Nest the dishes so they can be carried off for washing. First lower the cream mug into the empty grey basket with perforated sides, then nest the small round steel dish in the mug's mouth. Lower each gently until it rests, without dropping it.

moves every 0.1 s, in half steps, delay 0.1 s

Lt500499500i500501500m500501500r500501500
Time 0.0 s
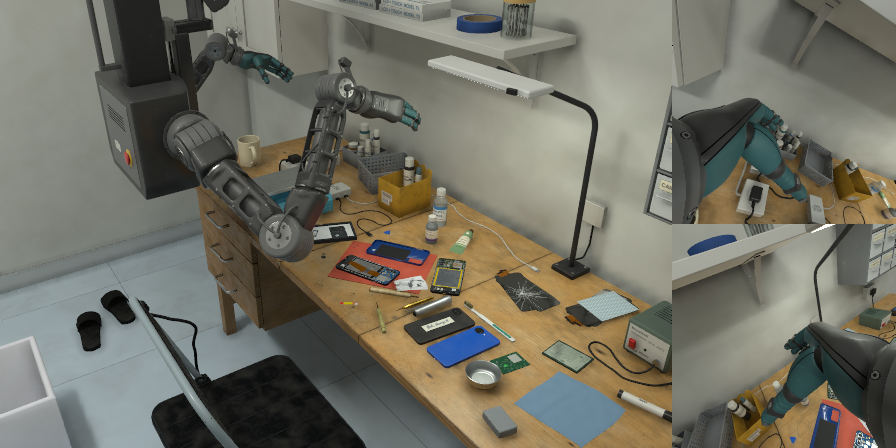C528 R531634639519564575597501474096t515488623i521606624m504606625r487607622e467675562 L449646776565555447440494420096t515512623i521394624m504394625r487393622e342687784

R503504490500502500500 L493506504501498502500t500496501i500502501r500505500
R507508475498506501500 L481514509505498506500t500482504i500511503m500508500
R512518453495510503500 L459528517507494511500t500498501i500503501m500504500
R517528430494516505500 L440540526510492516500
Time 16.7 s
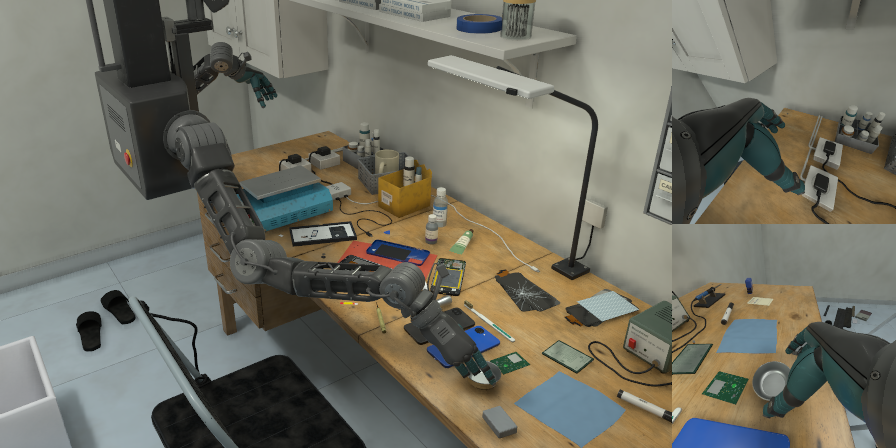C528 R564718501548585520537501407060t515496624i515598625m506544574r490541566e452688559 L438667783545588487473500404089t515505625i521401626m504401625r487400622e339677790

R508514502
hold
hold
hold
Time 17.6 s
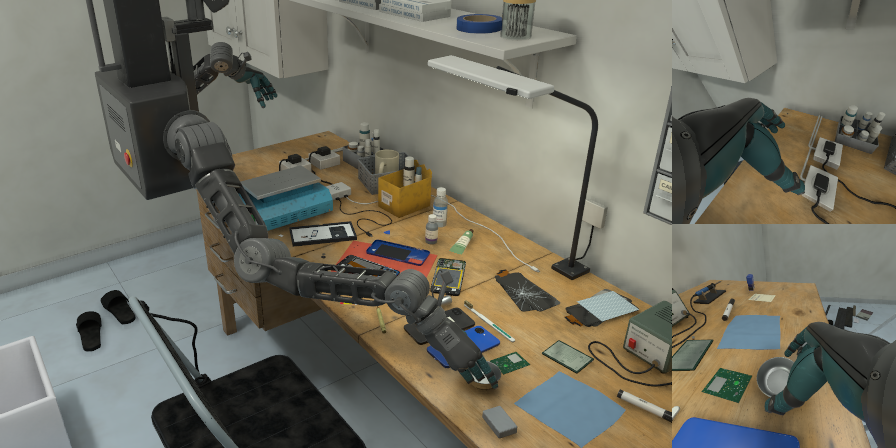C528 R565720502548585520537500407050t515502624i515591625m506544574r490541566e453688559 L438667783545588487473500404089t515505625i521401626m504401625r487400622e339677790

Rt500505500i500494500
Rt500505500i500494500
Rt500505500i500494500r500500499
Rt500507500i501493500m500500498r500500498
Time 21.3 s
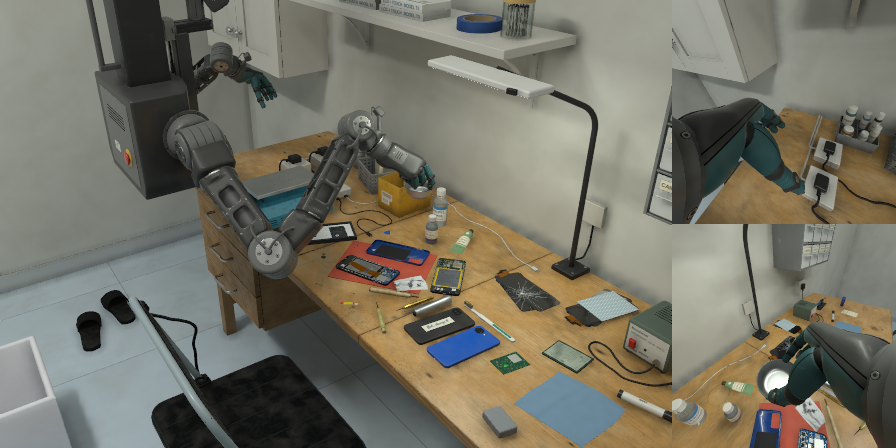C528 R544668619533585541578500438033t516513625i515578626m506545563r490543556e462685565 L438667783545588487473500404089t515505625i521401626m504401625r487400622e339677790

R481498607500486500500
R482502609500486500500
R481504611502486501500
R481504611502486501500
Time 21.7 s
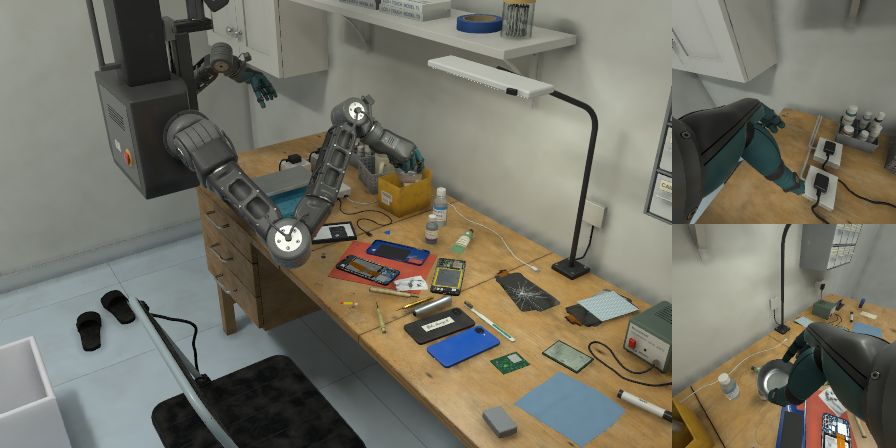C528 R540668642529585544584500446033t516513625i515578626m506545563r490543556e471684574 L438667783545588487473500404089t515505625i521401626m504401625r487400622e339677790

R482506609500486500500
R482508609500486500500
R482512609500486500500e529506571
R482514607500488500500e522506571
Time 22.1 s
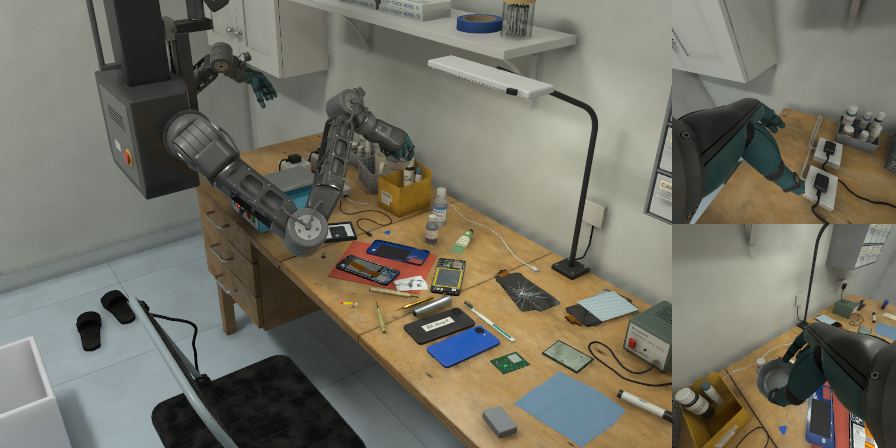C528 R536670666524585547589500455033t516513625i515578626m506545563r490543556e478685589 L438667783545588487473500404089t515505625i521401626m504401625r487400622e339677790

R482516607500488500500e518508574
R480518609502486501500e511508574
R481524607502486501500e508506571
R483526606500486500500
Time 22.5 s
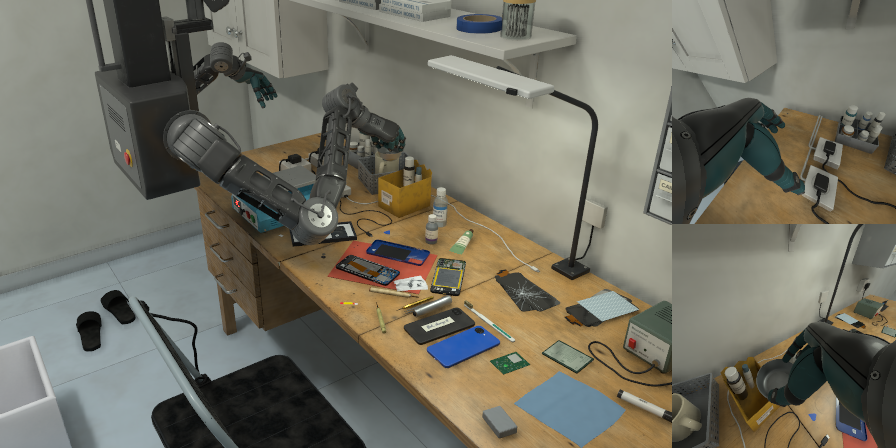C528 R532673689519585549593500463033t516513625i515578626m506545563r490543556e481686605 L438667783545588487473500404089t515505625i521401626m504401625r487400622e339677790

R483528606501486498500
R481530605501486498500
R482534601500488500500
R484534595502488501500
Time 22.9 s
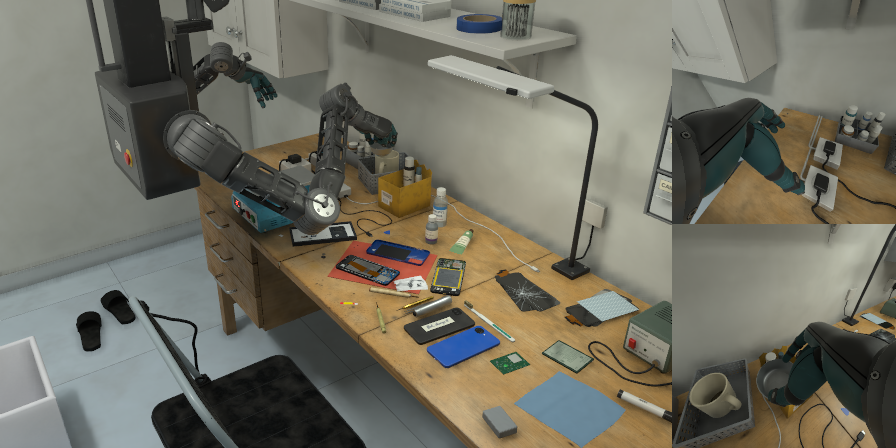C528 R529679709515585550596500472033t516513625i515578626m506545563r490543556e481687617 L438667783545588487473500404089t515505625i521401626m504401625r487400622e339677790

R487530578502490501500e494498546
R490524553500494500500
R495514530501496498500
R498506514
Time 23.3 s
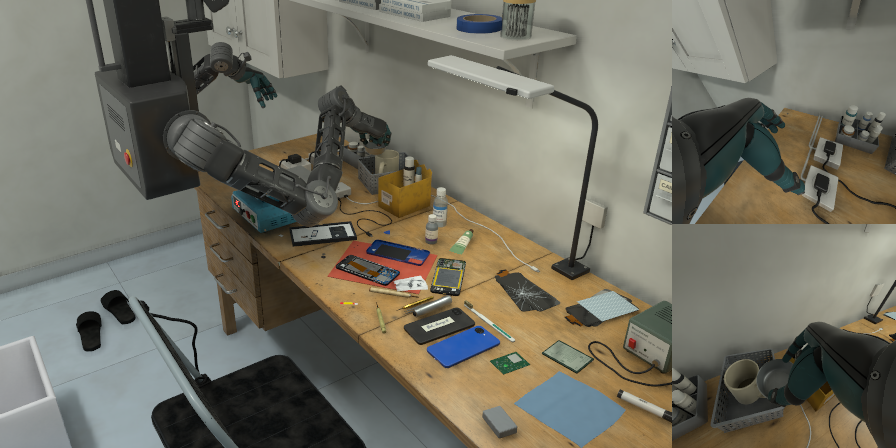C528 R525686726511585551598500478033t516513625i515578626m506545563r490543556e479687628 L438667783545588487473500404089t515505625i521401626m504401625r487400622e339677790

hold
hold
hold
hold
R507500511
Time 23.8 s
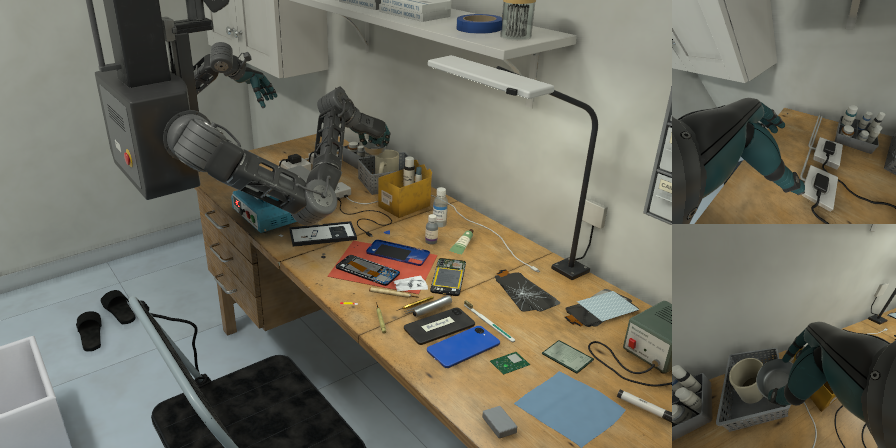C528 R525686727511585551598500479033t516513625i515578626m506545563r490543556e479687628 L438667783545588487473500404089t515505625i521401626m504401625r487400622e339677790

R515500527
R527502548
R534502562499500502500
R538506570
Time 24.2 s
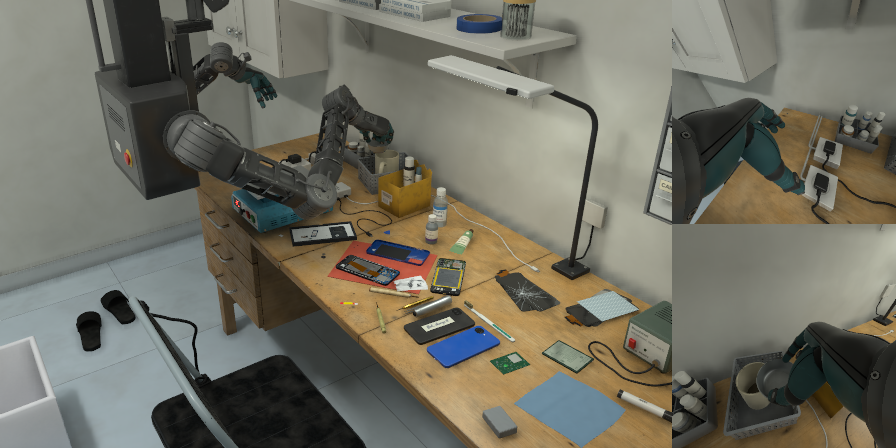C528 R531687736511585551598500479033t516513625i515578626m506545563r490543556e479684637 L438667783545588487473500404089t515505625i521401626m504401625r487400622e339677790

R536510567
R527522550
R518530530
R511540514e496502505
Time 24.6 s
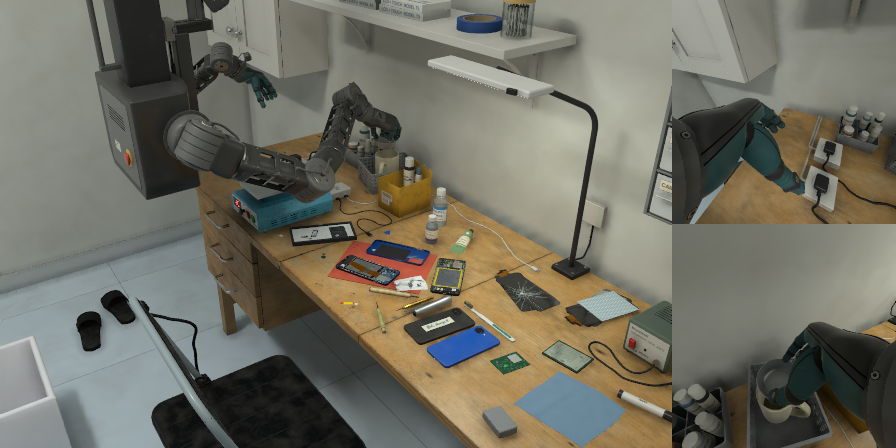C528 R536691747510585551598501479033t516513625i515578626m506545563r490543556e478679646 L438667783545588487473500404089t515505625i521401626m504401625r487400622e339677790

R503542505e497508497
R500540500
R500532500
R500524500
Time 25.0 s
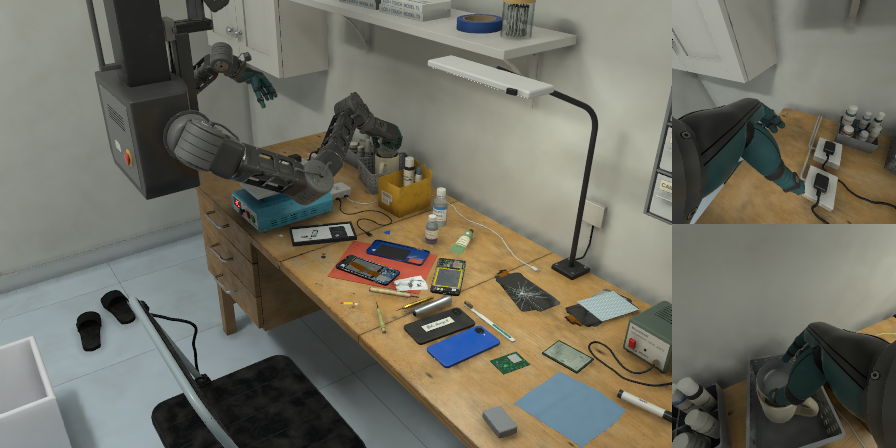C528 R537699748510585551598501479033t516513625i515578626m506545563r490543556e477682645 L438667783545588487473500404089t515505625i521401626m504401625r487400622e339677790

R500516500
R500514500
R500514500
R500510500
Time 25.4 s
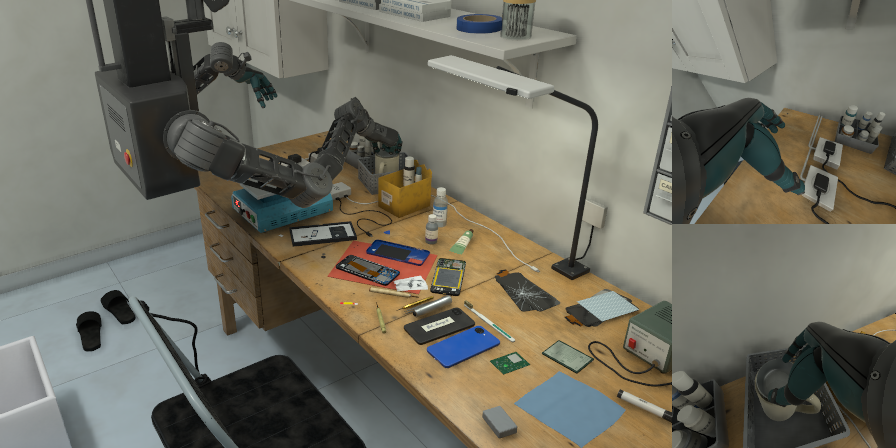C528 R537702748510585551598500479033t516513625i515578626m506545563r490543556e476683645 L438667783545588487473500404089t515505625i521401626m504401625r487400622e339677790

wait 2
R500504500t501523496i502478496
R500502500t500511499i501491499m500499504r500499504
Rt500497500i500505500m500500506r500499505
R500498500t499492500i499511500m500498508r500497507
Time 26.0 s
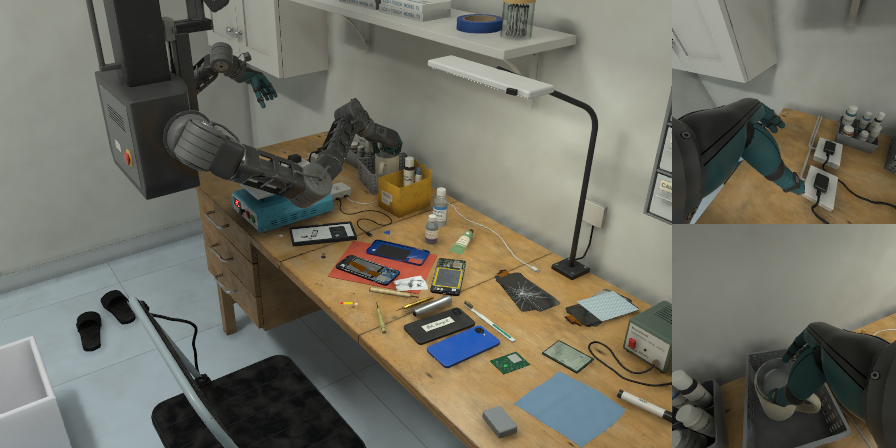C528 R537702748510585551598500479033t516513625i516578626m506544567r490542559e476683645 L438667783545588487473500404089t515505625i521401626m504401625r487400622e339677790

R500496500t499490500i499512500m500499507r500498507
R500492500m500500505
R499482496t500498500i500502500
R498470491i500499500
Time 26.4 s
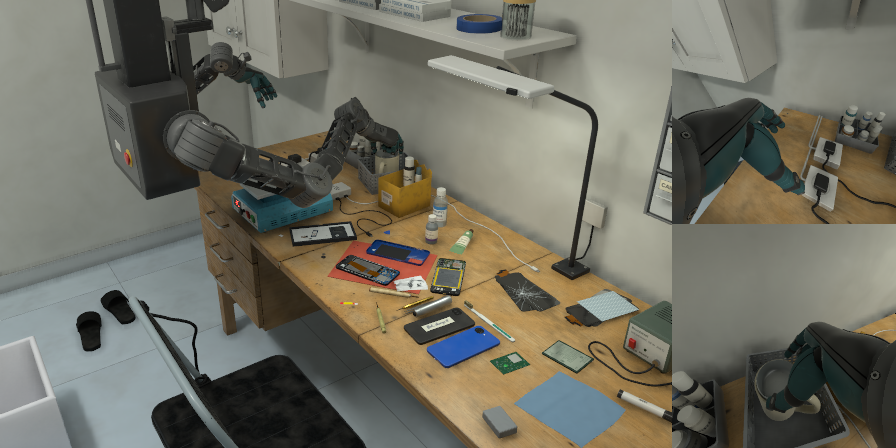C528 R537700748510585551598501479048t515504625i515590626m506543574r490540566e476682645 L438667783545588487473500404089t515505625i521401626m504401625r487400622e339677790

R496454484
R494444479
R487438473498500499500e517486484
R479436466
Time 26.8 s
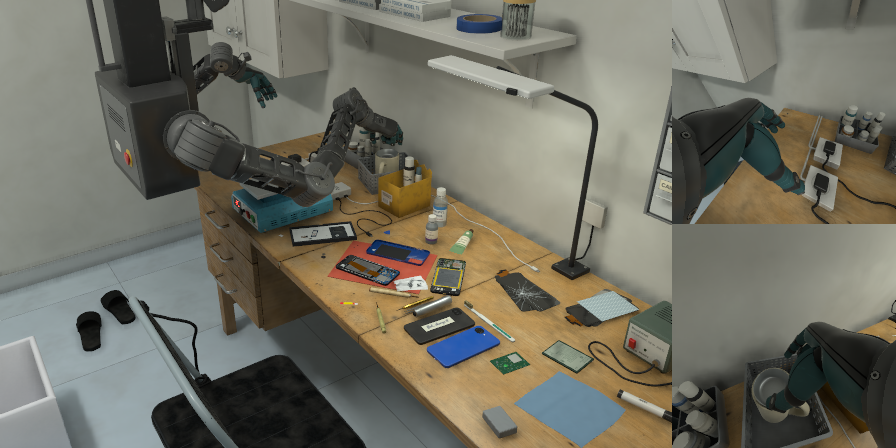C528 R536691744511585551598500479047t515504625i515589626m506544574r490540566e478681644 L438667783545588487473500404089t515505625i521401626m504401625r487400622e339677790

R469432455496500501500
R461434449495500503500
R459436448493500502500
R462444453
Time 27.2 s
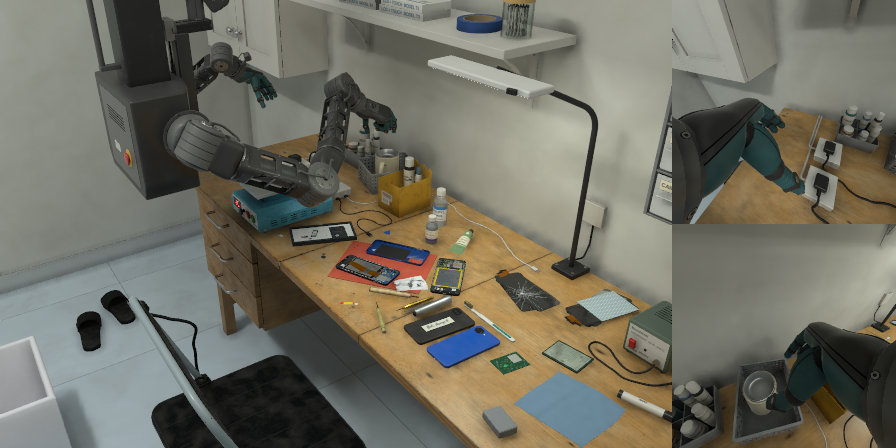C528 R528675733510587548598500479047t515504625i515589626m506544574r490540566e482679638 L438667783545588487473500404089t515505625i521401626m504401625r487400622e339677790

R473458465496500501500
R484474478
R490486491
hold
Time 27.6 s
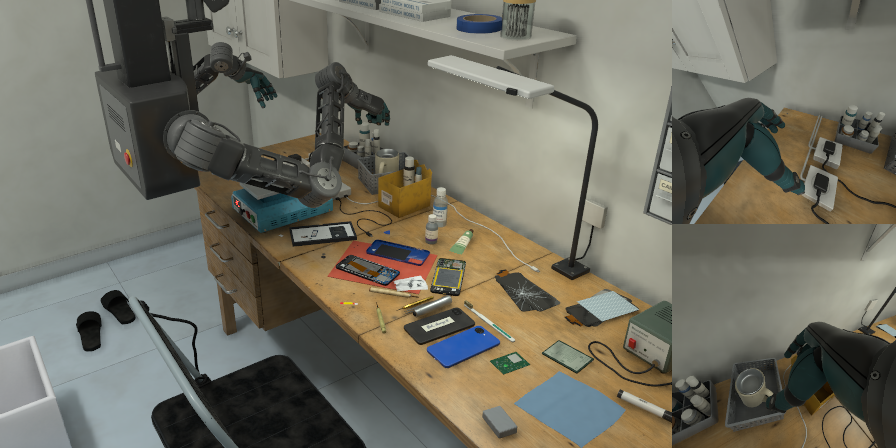C528 R524669728510588547598500479047t515504625i515589626m506544574r490540566e483678636 L438667783545588487473500404089t515505625i521401626m504401625r487400622e339677790

hold
hold
hold
hold
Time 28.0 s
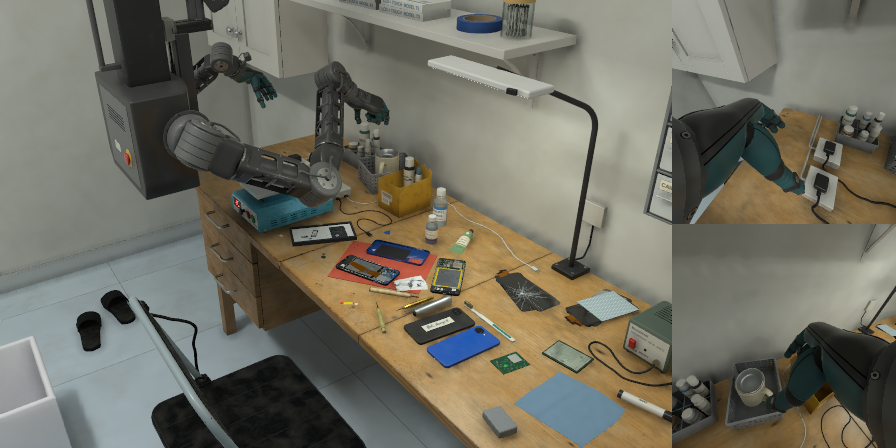C528 R524669728510588547598500479047t515504625i515589626m506544574r490540566e483678636 L438667783545588487473500404089t515505625i521401626m504401625r487400622e339677790

hold
hold
hold
hold
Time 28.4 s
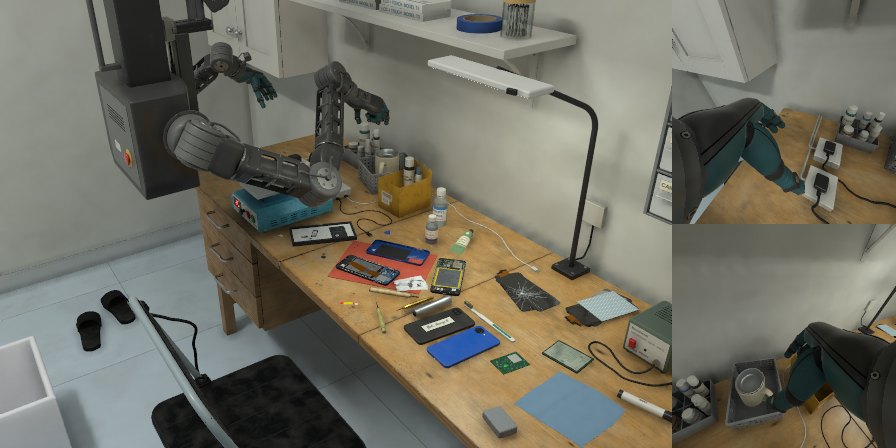C528 R524669728510588547598500479047t515504625i515589626m506544574r490540566e483678636 L438667783545588487473500404089t515505625i521401626m504401625r487400622e339677790

done
